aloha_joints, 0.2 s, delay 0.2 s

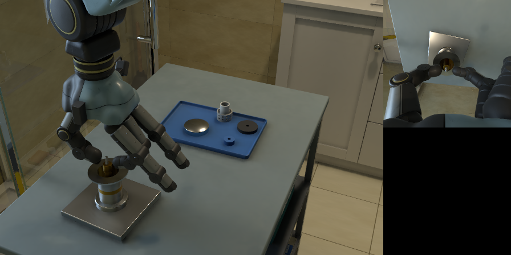R joints -46 53 -39 90 39 51 161, 751 264 953, 0 -1 -100, -98 -21 0, 22, tips 0 -24 158, 30 124 157, 0 22 160, -30 125 157. Torso joints 577. Camera 289 726 1462, 44 -70 -57, -85 -53 0
[-0.809, 0.923, -0.679, 1.574, 0.688, 0.894, 2.808, 0.15, 0.000, -0.024, 0.158, 0.030, 0.124, 0.157, 0.000, 0.022, 0.160, -0.030, 0.125, 0.157, 0.577]

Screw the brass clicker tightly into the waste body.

[-0.721, 0.881, -0.539, 1.569, 0.546, 0.850, 2.276, 0.15, 0.000, -0.024, 0.158, 0.030, 0.124, 0.158, 0.000, 0.023, 0.159, -0.030, 0.125, 0.157, 0.577]
